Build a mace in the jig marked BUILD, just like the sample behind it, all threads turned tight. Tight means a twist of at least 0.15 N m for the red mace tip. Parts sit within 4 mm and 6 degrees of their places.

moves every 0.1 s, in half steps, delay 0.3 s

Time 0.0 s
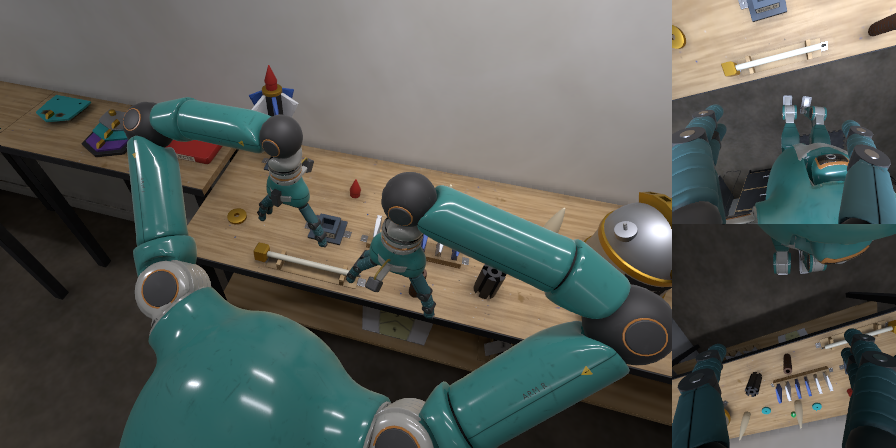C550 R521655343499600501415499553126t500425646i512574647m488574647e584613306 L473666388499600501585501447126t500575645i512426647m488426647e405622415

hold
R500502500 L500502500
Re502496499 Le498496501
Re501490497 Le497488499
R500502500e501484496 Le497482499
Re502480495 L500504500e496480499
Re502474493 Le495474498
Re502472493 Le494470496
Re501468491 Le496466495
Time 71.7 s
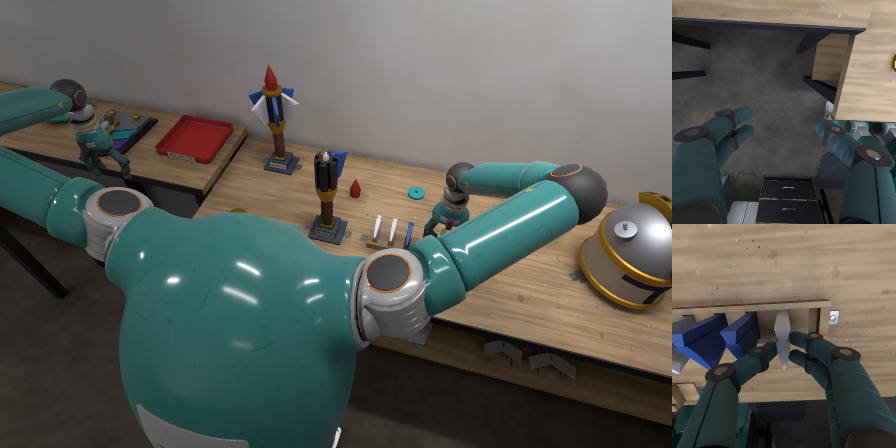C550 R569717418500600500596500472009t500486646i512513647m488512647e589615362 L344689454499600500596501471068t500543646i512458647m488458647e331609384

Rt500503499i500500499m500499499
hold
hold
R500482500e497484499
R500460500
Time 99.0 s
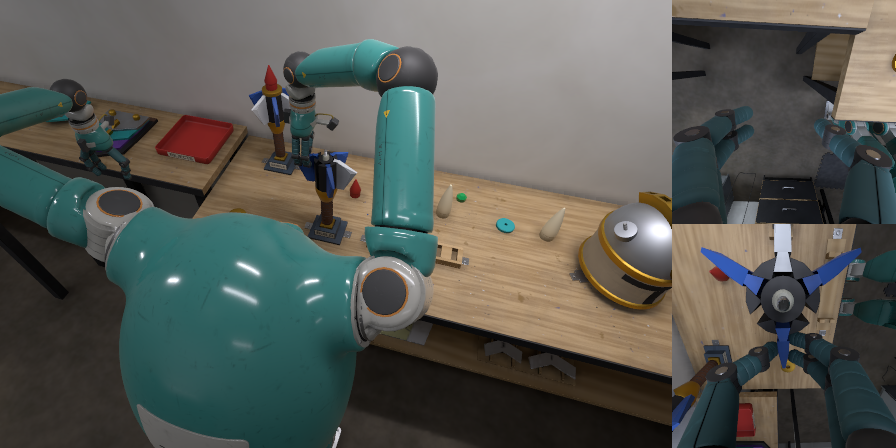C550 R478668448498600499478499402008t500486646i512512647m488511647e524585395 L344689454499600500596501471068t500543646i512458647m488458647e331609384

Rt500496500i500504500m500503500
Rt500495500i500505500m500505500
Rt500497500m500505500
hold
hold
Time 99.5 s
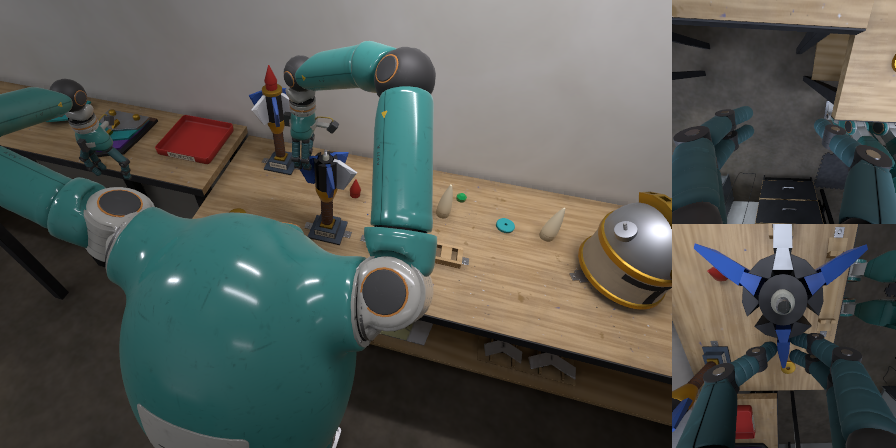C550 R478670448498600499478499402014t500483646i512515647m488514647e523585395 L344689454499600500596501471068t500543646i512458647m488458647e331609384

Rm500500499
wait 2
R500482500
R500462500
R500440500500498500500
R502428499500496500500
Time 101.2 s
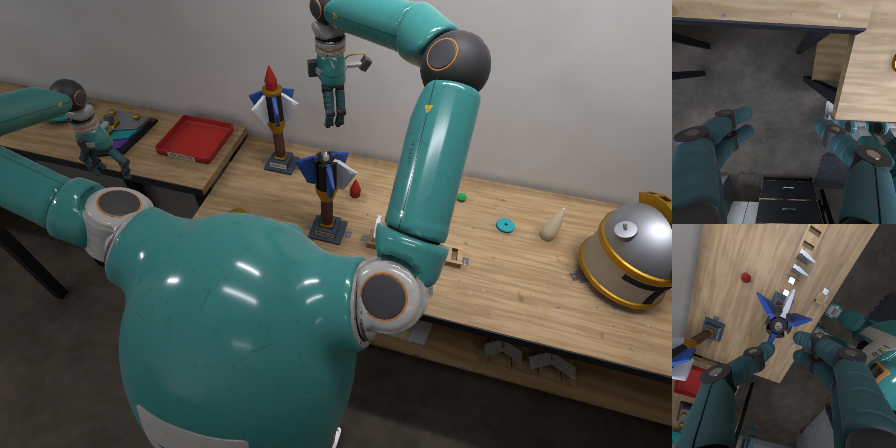C550 R497633441499600499528499404020t500481646i512518647m488517646e538573382 L344689454499600500596501471068t500543646i512458647m488458647e331609384

R572580477500450500500
R565586479500454500500
R557592480500460500500e550536486
R551596482500464500500
R545600484500466500500
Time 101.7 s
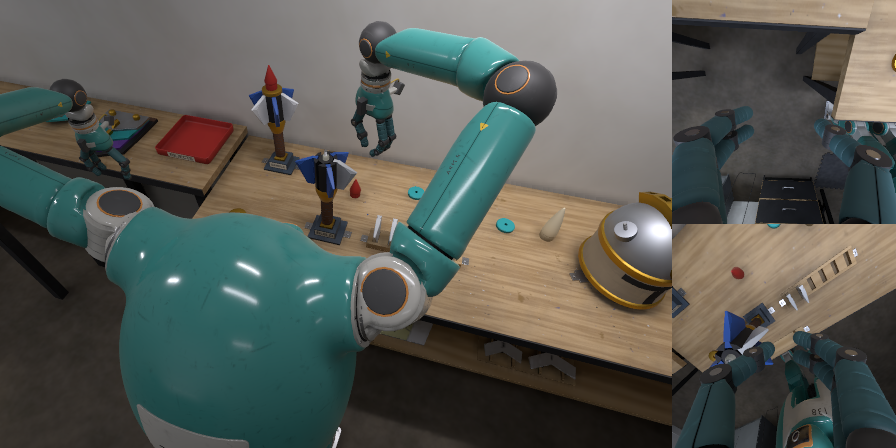C550 R519650434500600499572500430020t500481646i512518647m488517646e560580375 L344689454499600500596501471068t500543646i512458647m488458647e331609384

R541602485500470500500
R536604487501472502500
R530604489501476502500e520542508
R523596492500482500500
R513582493500486500500
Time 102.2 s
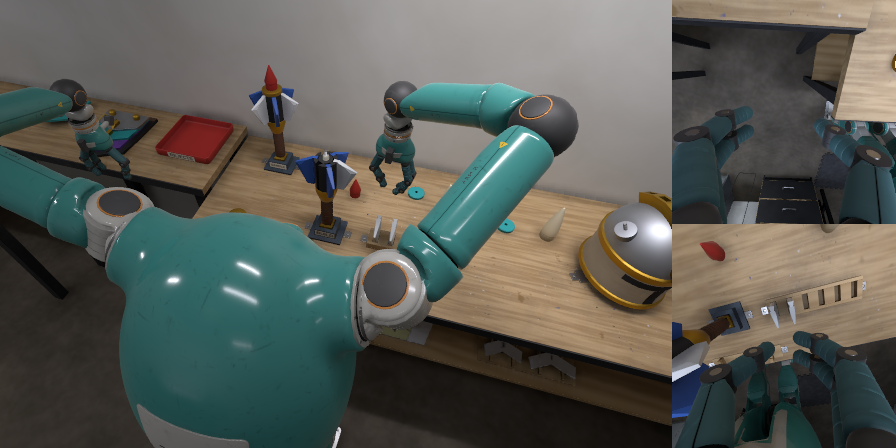C550 R532677430500600500590500457020t500481646i512518647m488517646e572592374 L344689454499600500596501471068t500543646i512458647m488458647e331609384

R507562495500490500500
R504542499502494499500
R502522499
R500510500500498500500
hold
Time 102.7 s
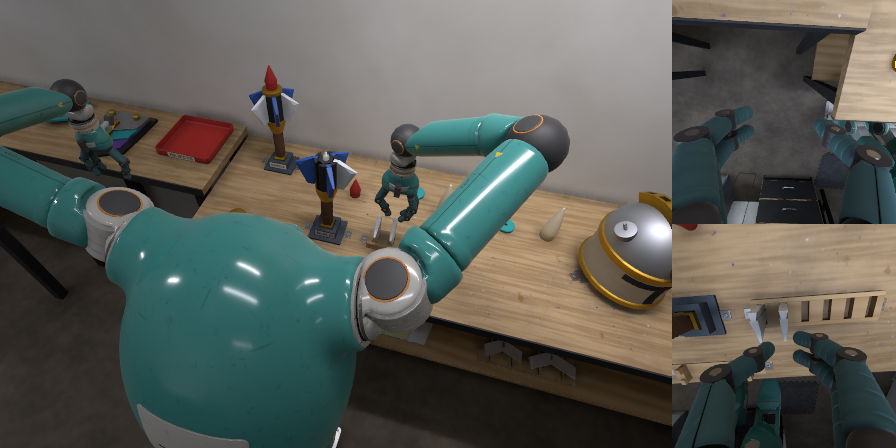C550 R536699428500600500596500471020t500481646i512518647m488517646e575603377 L344689454499600500596501471068t500543646i512458647m488458647e331609384

hold
hold
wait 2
R502516499501502502500
R502536499
R501552497
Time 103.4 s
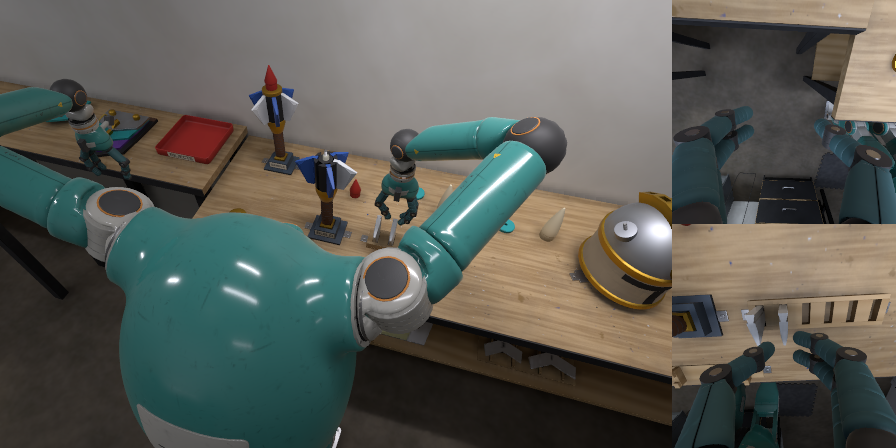C550 R537702428500600500596500472020t500481646i512518647m488517646e575605378 L344689454499600500596501471068t500543646i512458647m488458647e331609384

R499556498
R500550500
R500538500e492516513
R498520501
R500506500
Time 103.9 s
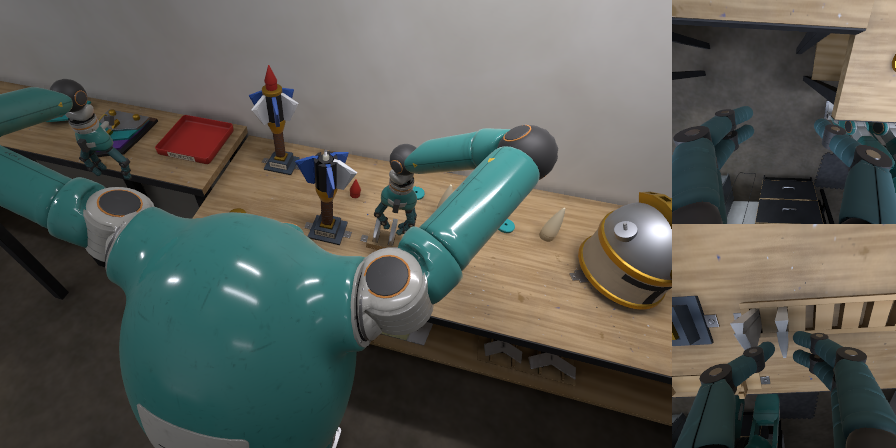C550 R537713428500600500596500471020t500481646i512518647m488517646e575611381 L344689454499600500596501471068t500543646i512458647m488458647e331609384

hold
Rt500505499i500495499m500496500
Rt500506499i500494499
Rt500506500i500494500m500496501
Rt500505500i500495500m500496500
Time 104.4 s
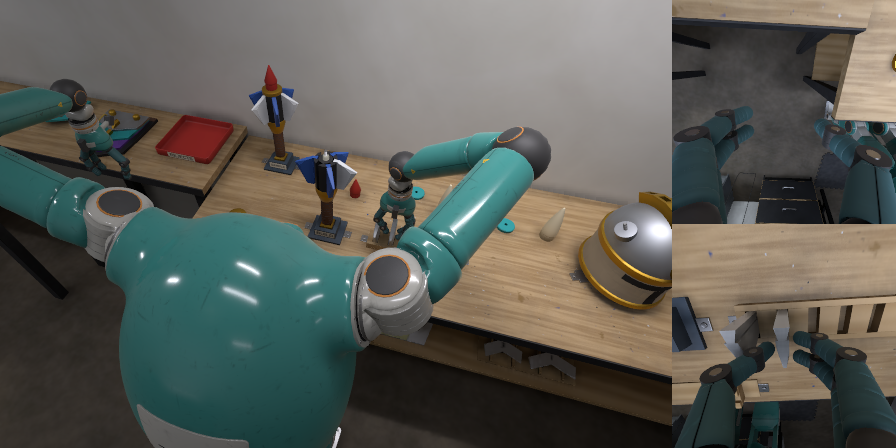C550 R537717428500600500596500471019t500481646i512518647m488517646e574613383 L344689454499600500596501471068t500543646i512458647m488458647e331609384

Rt500499500i500495500m500495500
Rt500502499i500498499m500498499
Rt500503499
hold
Rt500503499
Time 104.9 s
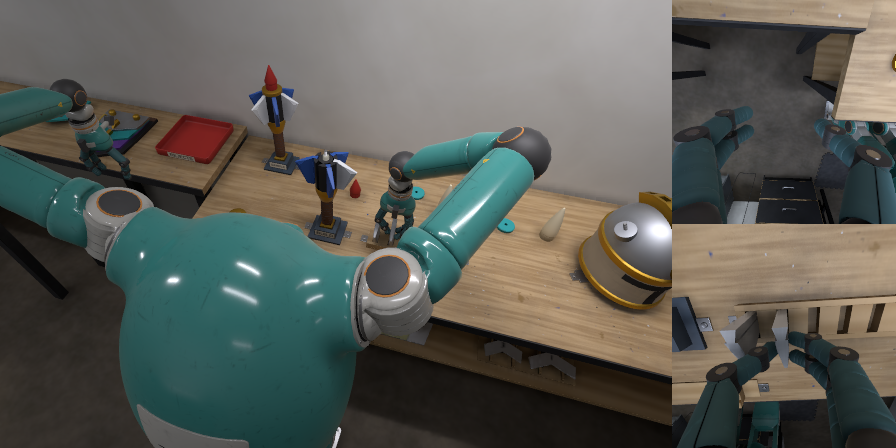C550 R537717428500600500596500471009t500485646i512511647m488512647e574613383 L344689454499600500596501471068t500543646i512458647m488458647e331609384

hold
hold
R500480500
R500460500
R501440502
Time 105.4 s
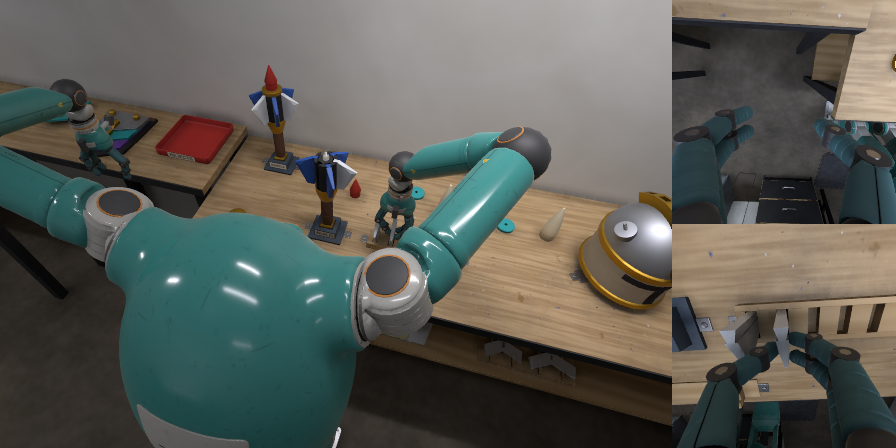C550 R537717428500600500596500471009t500487645i512512647m488513647e574613383 L344689454499600500596501471068t500543646i512458647m488458647e331609384

R500428500
R501406502500502500500
R499394503499506498500e500446470
R492390507499522498500e491442475
R482392510500538500500e482448485
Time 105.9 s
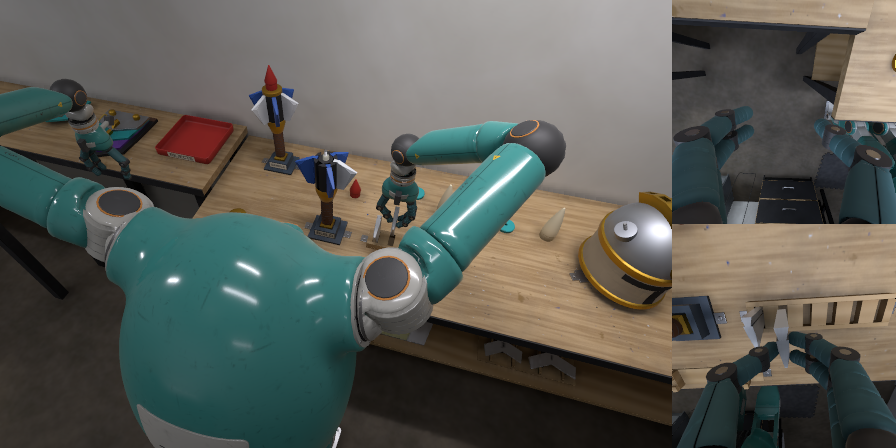C550 R537702428499600501596501471008t500487645i512512647m488513647e576607379 L344689454499600500596501471068t500543646i512458647m488458647e331609384

R472394518500550500500e476450492
R464394523499558498500e466452501
R458400525497562499500e453450510
R454402527499566498500e449452512
R449404531501572497500e443452512
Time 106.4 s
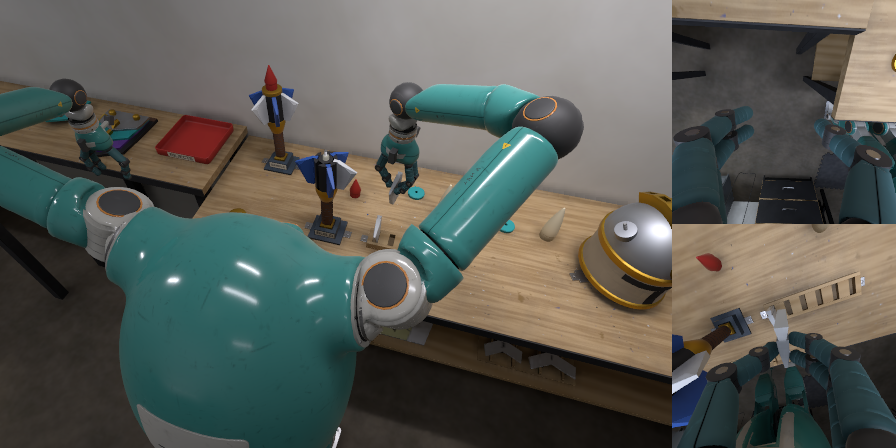C550 R532672431500600501582501443008t500487645i512512647m488513647e573592372 L344689454499600500596501471068t500543646i512458647m488458647e331609384

R446412532500576500500e436458518
R444418533500578500500e432462518
R444430535499578498500e429468521
R444440535501578497500e426472520
R444452533502580499500e426482524
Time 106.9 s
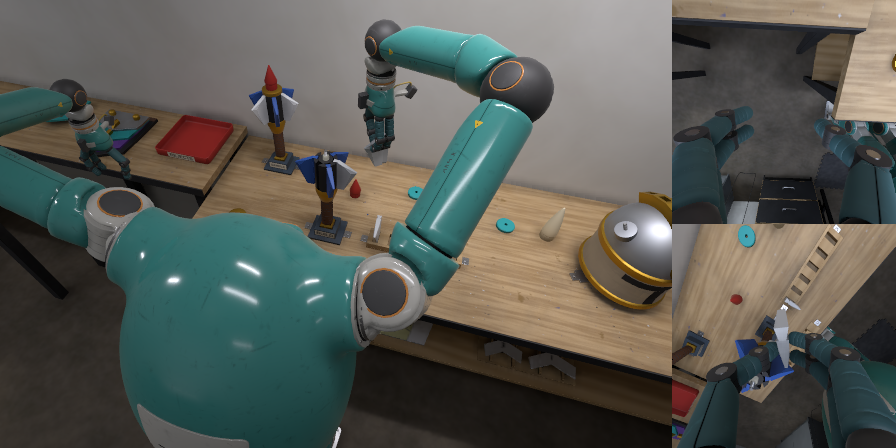C550 R518645439500600500528500404008t500487645i512512647m488513647e558579375 L344689454499600500596501471068t500543646i512458647m488458647e331609384

R444458533502578499500e426486520
R444472533500578500500
R444484533502578499500
R446494532501578497500
R451514528499574498500
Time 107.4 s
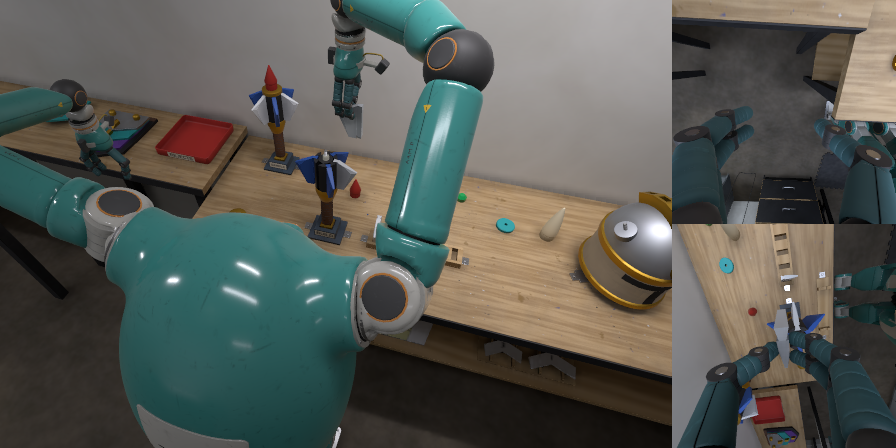C550 R503631448500600500456500410008t500487645i512512647m488513647e538573381 L344689454499600500596501471068t500543646i512458647m488458647e331609384

R456532526502568499500
R469546520502556499500
R481554511500542500500
R491550505500524500500
R498538501
